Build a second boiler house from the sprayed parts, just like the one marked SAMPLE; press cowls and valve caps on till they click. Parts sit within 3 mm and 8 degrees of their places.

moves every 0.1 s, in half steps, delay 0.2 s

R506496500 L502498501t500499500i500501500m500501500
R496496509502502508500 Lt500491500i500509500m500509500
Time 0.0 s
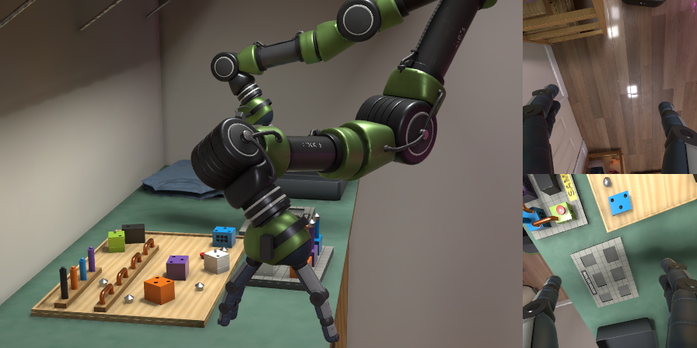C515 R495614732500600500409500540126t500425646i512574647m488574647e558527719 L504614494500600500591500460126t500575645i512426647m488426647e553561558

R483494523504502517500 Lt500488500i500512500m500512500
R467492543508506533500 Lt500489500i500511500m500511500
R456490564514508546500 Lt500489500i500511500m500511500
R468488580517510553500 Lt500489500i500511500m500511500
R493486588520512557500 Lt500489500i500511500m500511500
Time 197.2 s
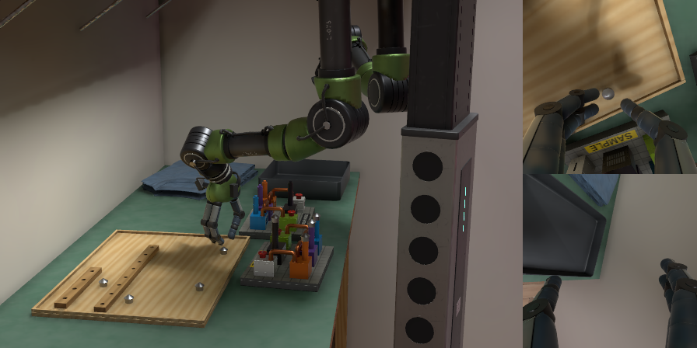C515 R549597838479567571482426564126t500425646i512574647m488574647e579572730 L477652695500600500569500572028t500523645i512478647m488478647e538574642

L500530498
L502524500
L502514500
L502508500
hold
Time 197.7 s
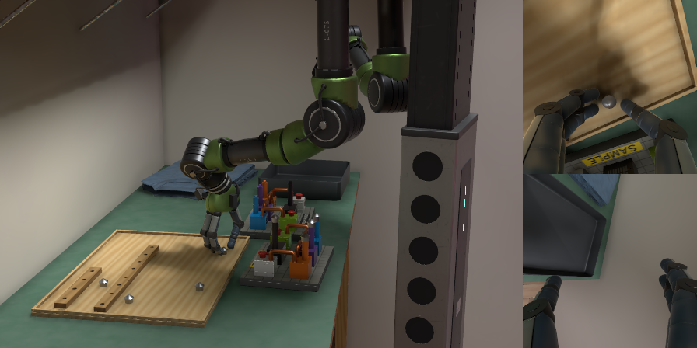C515 R549597838479567571482426564126t500425646i512574647m488574647e579572730 L476658694500600500569500572028t500523645i512478647m488478647e536574643

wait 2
Lt500496500i500505500m500505500
hold
Lt500496500i500505500m500505500
Lt500496500i500505500m500505500
Lt500496500i500505500m500505500
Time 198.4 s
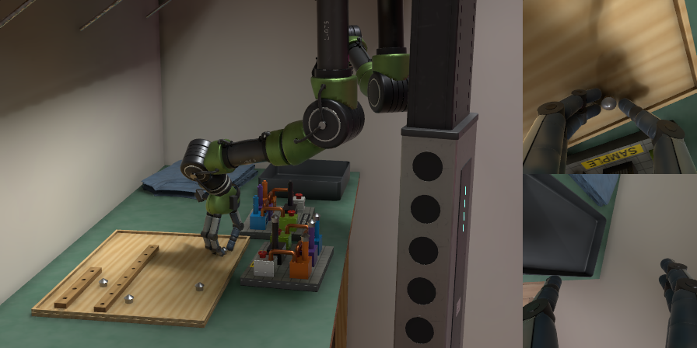C515 R549597838479567571482426564126t500425646i512574647m488574647e579572730 L476659694500600500569500572021t500520645i512481647m488482647e536574643

Lt500496500i500505500
Lt500498499i500502499m500502499
Lt500495498i500503498m500504498
Lt500492496i500505497m500506497
Lt500495498i500503499m500504498
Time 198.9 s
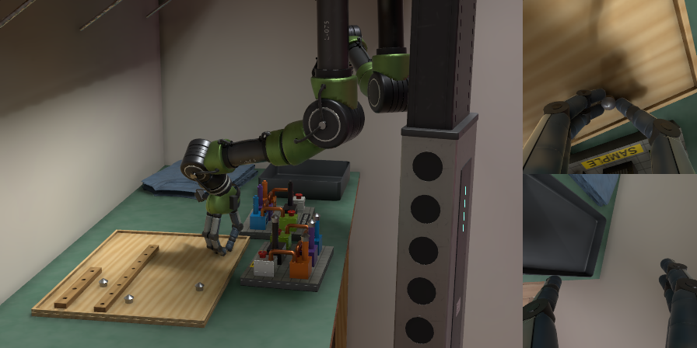C515 R549597838479567571482426564126t500425646i512574647m488574647e579572730 L476659694500600500569500572013t500516645i512486647m488486647e536574643

L502490501m500504499
L503476505
L512458522500498500500
L523442550498496500500
L537428581499496502500
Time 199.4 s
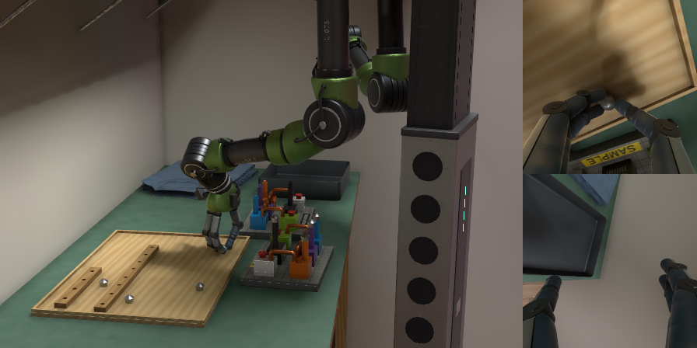C515 R549597838479567571482426564126t500425646i512574647m488574647e579572730 L476657695500600500569500572012t500515644i512486646m488486646e536574643

L551414611497494503500
L560400629499494502500
L564392641499492502500t500495499i500504499m500506498
L566398640i500505498m500507497
L564420639500492500500t500494498
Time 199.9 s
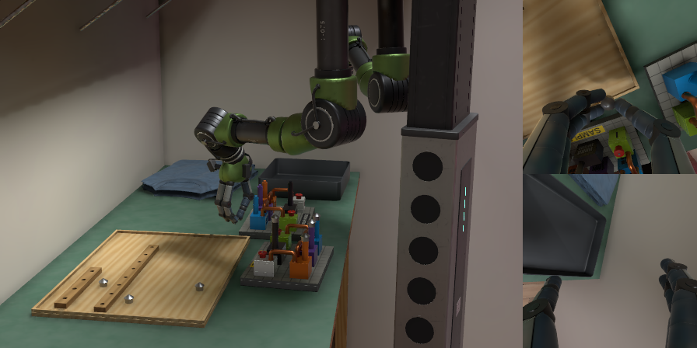C515 R549597838479567571482426564126t500425646i512574647m488574647e579572730 L484642713498600498567503575012t500515644i512486646m488486646e535574641

L557456618500494500500
L540494587500494500500m500506498
L525516551t500493498
L512518524
L506510509t500496499i500502500m500504499
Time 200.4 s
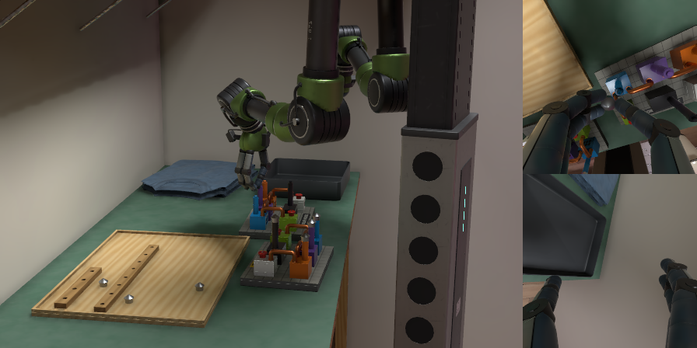C515 R549597838479567571482426564126t500425646i512574647m488574647e579572730 L494632736497600496563505577011t500515645i512487646m488487646e528574649

Lm500505499
hold
Li500504499
hold
hold
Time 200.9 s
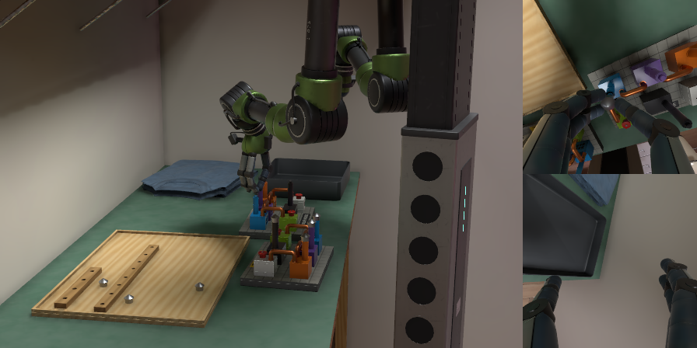C515 R549597838479567571482426564126t500425646i512574647m488574647e579572730 L495634738497600497563504578012t500515645i512486646m488486647e527574651

L502502500
L502506501
L502510501
L502514500
L501516498
L501514498
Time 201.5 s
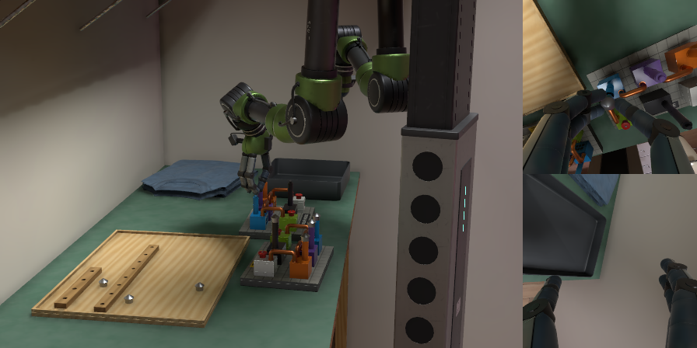C515 R549597838479567571482426564126t500425646i512574647m488574647e579572730 L495634738497600497563504578011t500515645i512487646m488486647e527574651

hold
hold
hold
hold
hold
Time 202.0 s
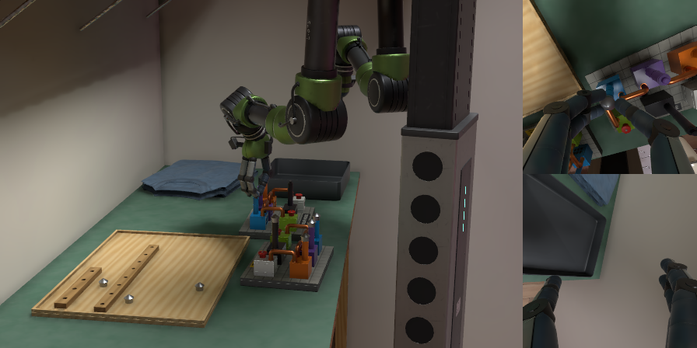C515 R549597838479567571482426564126t500425646i512574647m488574647e579572730 L495637738497600497563504578011t500515645i512487646m488486647e527574651

Lt500498499i500501499m500503499
Lt500501500i500501500m500501500
Lt500502500i500498500m500498500
Lt500503500i500497500m500497500
Lt500503500i500495500m500495500
Lt500503500
Li500496500m500496500
Lt500502500
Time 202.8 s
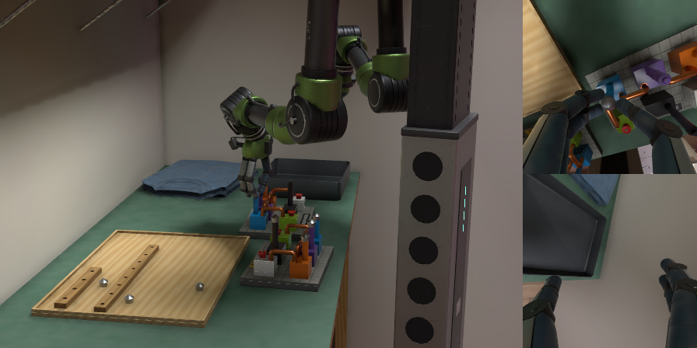C515 R549597838479567571482426564126t500425646i512574647m488574647e579572730 L495637738497600497563504578017t500518645i512484646m488484647e527574651

L502490500
L502476501
L508468508501500498500
L515472517505500495500
L518482520507500494500
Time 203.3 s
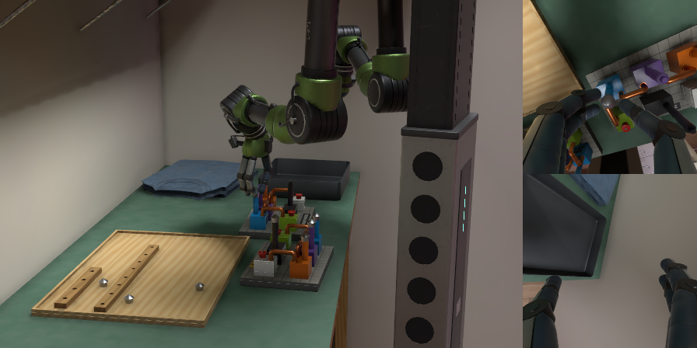C515 R549597838479567571482426564126t500425646i512574647m488574647e579572730 L496635738498600497563504578024t500521645i512480646m488480647e527574651

L514496515
L508506506
L502516500
L499522494
L498522490
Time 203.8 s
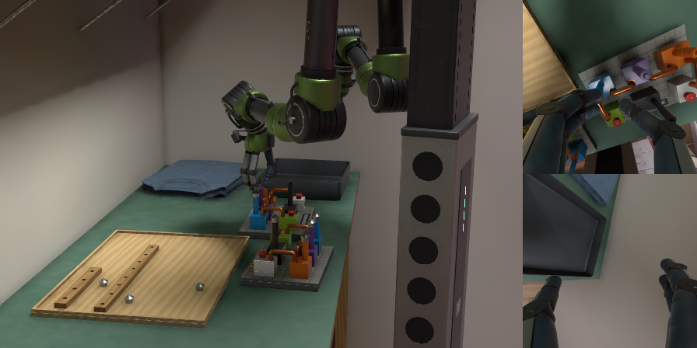C515 R549597838479567571482426564126t500425646i512574647m488574647e579572730 L498633742500600499563500578024t500521645i512480646m488480647e527574652

L497524488
Li500497502
Lm500496502
Li500494503m500495503
Li500493504m500494504
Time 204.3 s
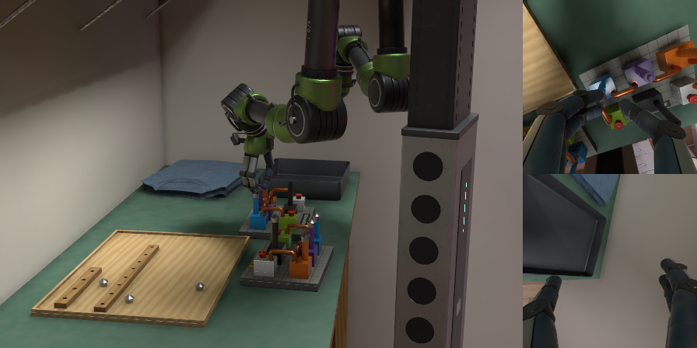C515 R549597838479567571482426564126t500425646i512574647m488574647e579572730 L497634741500600500563500578020t500521645i512484644m488484644e527574652

Li500492504m500493504
Li500491504m500492504
L503514495i500491504m500492504
L506506499i500490504m500491504
L506492500i500490504m500491504
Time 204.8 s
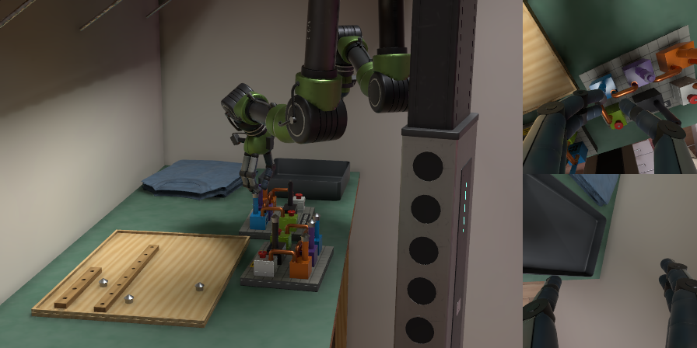C515 R550597838479567571482426564126t500425646i512574647m488574647e579572730 L497634741499600500563501578021t500521645i512483645m488483645e527574652

L504478499i500491504m500492504
L492462484i500493503
L471448458502496500500i500498501m500498500
L447454423502490500500t500502500i500502498m500502498
L426476387500484500500i500504497m500504497
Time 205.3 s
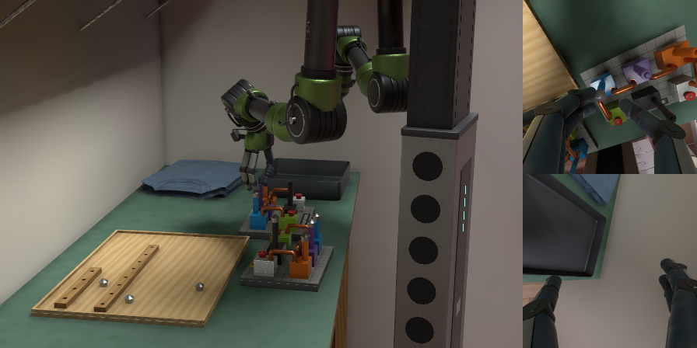C515 R549597839479567571482426564126t500425646i512574647m488574647e579572730 L497631740500600499563500578030t500521645i512473649m488474650e527574651

L415502361500482500500
L413520343500480500500i500502499
L417532333498480500500
L425540327498478500500
L433546325499478502500
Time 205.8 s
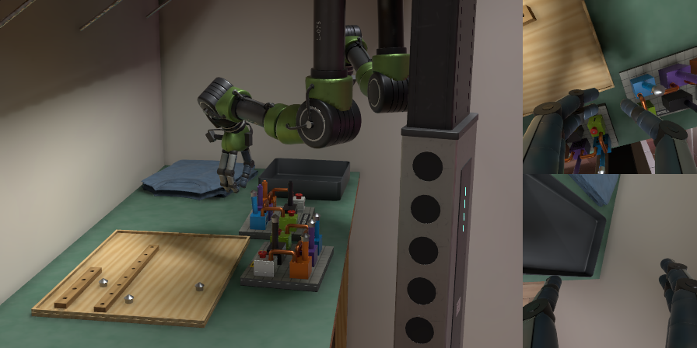C515 R549597838479567571482426564126t500425646i512574647m488574647e579572730 L482628718501600501554499584028t500523645i512477647m488478647e533574643

L442548321499478502500
L452550318499480502500
L462550316496480501500
L471548313496478501500
L479544311496476501500
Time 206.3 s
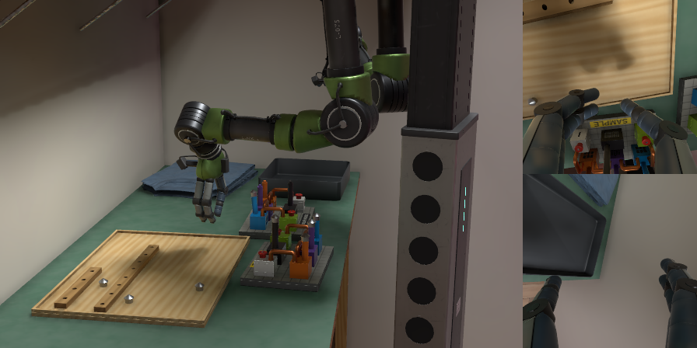C515 R549597838479567571482426564126t500425646i512574647m488574647e579572730 L470637684500600501542499591028t500523645i512478647m488478647e543573642

L487542318498476500500
L496542330498478500500
L502544359498482500500
L504546402496488501500
L504542441
